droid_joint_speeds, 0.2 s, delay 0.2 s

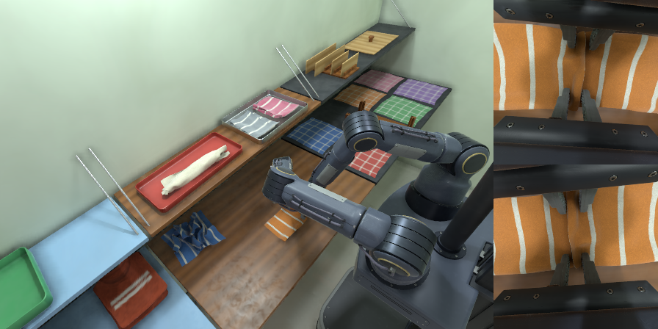R joints -49 83 -28 95 33 12 9, 434 35 15, 17 0 -98, 1 -100 0, 20. L joints 6 87 32 65 -62 63 -132, 520 33 16, -17 0 -99, -1 100 0, 20. Torso joints 590. Base. Camera 50 659 1013, 55 -48 -69, -72 -69 -10

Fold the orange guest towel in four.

[0.01, -0.02, 0.01, 0.01, 0.00, -0.01, -0.01, 0.88, 0.00, 0.02, 0.02, -0.04, 0.03, 0.03, -0.04, 0.88, 0.000, 0.000, 0.000, 0.00]
